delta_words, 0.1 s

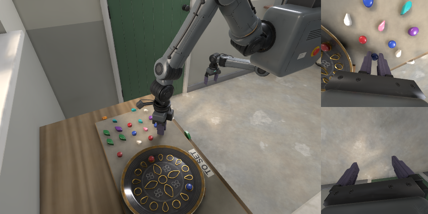R 420 833 1355, 0 100 0, -88 0 -47, 94. L 2 587 558, -1 100 0, 30 0 95, 20. Base. Camera 1410, 0 64 77, 100 1 0

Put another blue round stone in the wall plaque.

R right 0 L left 8 up 18 near 16 tipaway 0 close 3 B500500500
